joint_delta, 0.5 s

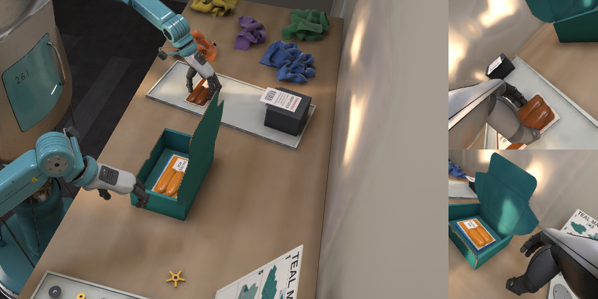R joints 34 43 -23 121 49 -82 33, 471 -209 1006, -4 21 -98, 98 22 0, 59, tips 15 9 124, 21 84 126, 4 84 125. L joints 18 64 -30 108 46 -49 29, 466 355 884, 0 -5 -100, -99 12 -1, 55, tips 15 -10 124, 21 -78 125, 4 -84 125. Torso joints 356. Base. Camera 838 -803 1883, -16 68 -72, 95 30 7

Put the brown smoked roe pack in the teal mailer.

R500500500500500500500501t500500500i500500500m500500500 L520526515533533463506485t501484498i500508499m500505499
